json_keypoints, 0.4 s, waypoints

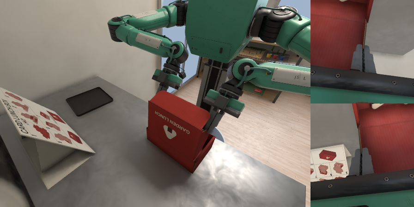R 573 22 199, 60 3 -80, -6 100 0, 2. L 574 253 201, 62 -2 -79, 3 100 0, 2. Base. Camera 940 350 570, -58 -54 -62, -68 73 0
{"right": {"points": [500.5, 18.4, 294.9, 573.2, 11.5, 199.1, 571.9, 33.3, 199.0]}, "left": {"points": [500.0, 255.7, 295.2, 574.4, 264.2, 200.7, 573.7, 242.3, 200.8]}, "base": [0.0, 0.0, 0.000]}

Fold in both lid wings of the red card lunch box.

{"right": {"points": [430.6, 33.8, 220.2, 533.5, 18.9, 159.4, 534.8, 39.1, 160.0]}, "left": {"points": [432.1, 243.2, 219.5, 535.5, 258.6, 159.7, 537.0, 238.2, 160.5]}}
